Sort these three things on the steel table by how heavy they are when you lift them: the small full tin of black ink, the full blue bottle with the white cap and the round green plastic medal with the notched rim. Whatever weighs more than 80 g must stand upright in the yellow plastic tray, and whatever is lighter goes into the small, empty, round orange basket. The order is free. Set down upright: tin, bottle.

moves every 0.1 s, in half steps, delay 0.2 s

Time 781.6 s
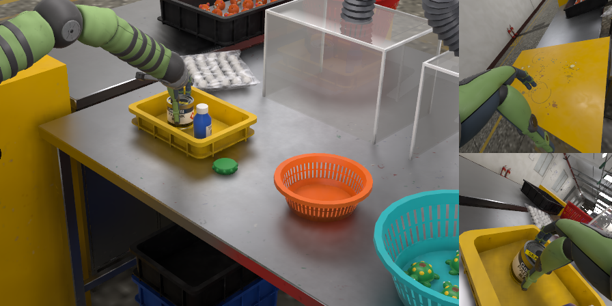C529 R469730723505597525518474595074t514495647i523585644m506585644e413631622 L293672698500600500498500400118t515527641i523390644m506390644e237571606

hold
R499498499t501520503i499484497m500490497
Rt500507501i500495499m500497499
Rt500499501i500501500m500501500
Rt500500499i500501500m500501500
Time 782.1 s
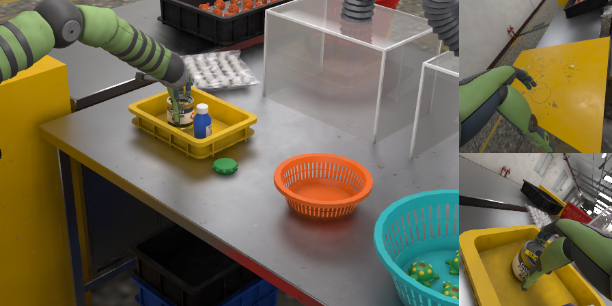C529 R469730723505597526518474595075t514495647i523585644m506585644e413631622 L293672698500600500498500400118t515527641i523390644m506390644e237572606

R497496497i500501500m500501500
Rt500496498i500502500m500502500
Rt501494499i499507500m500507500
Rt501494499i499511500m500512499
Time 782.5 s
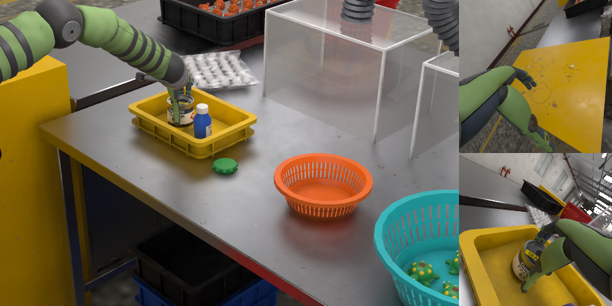C529 R469730723505597526518474595081t514492645i524588644m506588644e413632622 L293672698500600500498500400118t515527641i523390644m506390644e237572606

Rt501490497m500510499
Rt500494498i500504500m500504500
Rt500498499i500499500
Rm500499500
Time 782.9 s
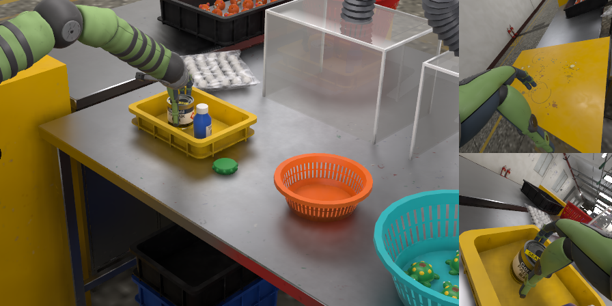C529 R469730723505597526518474595102t515482643i523599644m506599644e413631622 L293672698500600500498500400118t515527641i523390644m506390644e237572606

Rt500502499
hold
hold
hold
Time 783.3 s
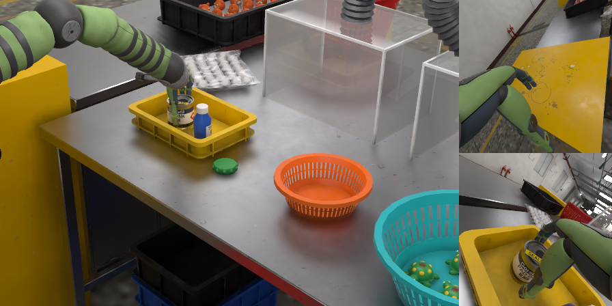C529 R469730723505597526518474595098t515484643i523597644m506598644e413631622 L293672698500600500498500400118t515527641i523390644m506390644e237572606

R499478496
R501458493500502500500t500501500i500498500m500497500
R508430480499506501500t500502502i500496500m500495500
R517418463496514501500t500504500m500495500
R531420438493524504500t500503499i500496500m500496500
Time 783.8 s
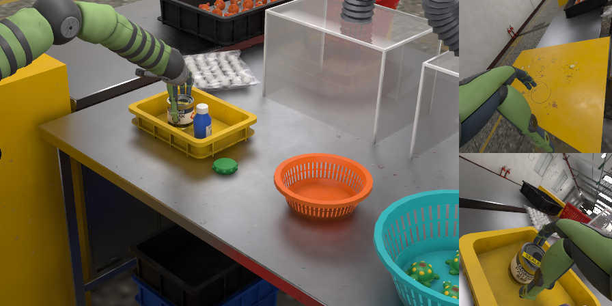C529 R469726722505597525519474595096t515485643i523596644m506596644e413629621 L293672698500600500498500400118t515527641i523390644m506390644e237572606

R540436416489530506500t500504500i500501500m501500500
R552460399487534507500t500502503i500499500m500499500
R556478392487536507500t500499501i500499500
R559490389489538509500t500503498
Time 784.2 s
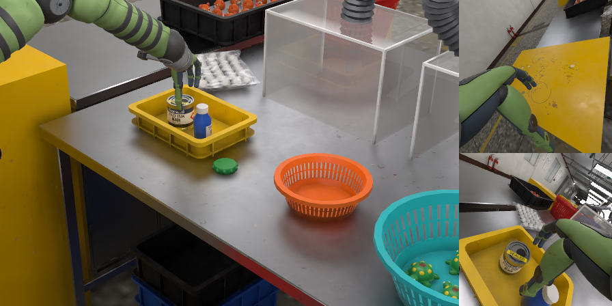C529 R475714711506598520532479592091t515486646i523593644m506592644e410617617 L293672698500600500498500400118t515527641i523390644m506390644e237572606

R559494386489538509500t500502500i500498500m500498500e489472492
R559496386487536507500t500501497i501499500m501500500
R557498388487536507500t500501500i500499500m500499500
R557510391487536507500t500505500i500496500m500498500
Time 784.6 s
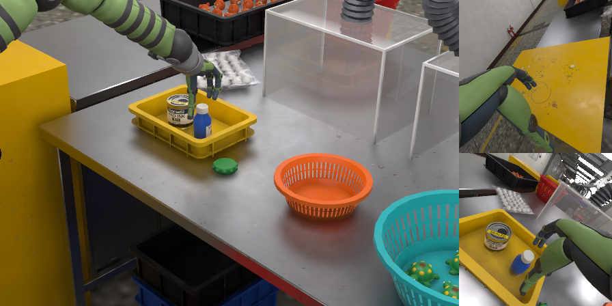C529 R485712692504599512553487584086t515490645i523591644m506591644e409609613 L293672698500600500498500400118t515527641i523390644m506390644e237572606

R556522395489536506500t500499500i500500499m499500500
R546546411489534506500t500503500i500498500m500499500
R536564432489532506500t500499498i500502500m500502500
R522568457490526504500
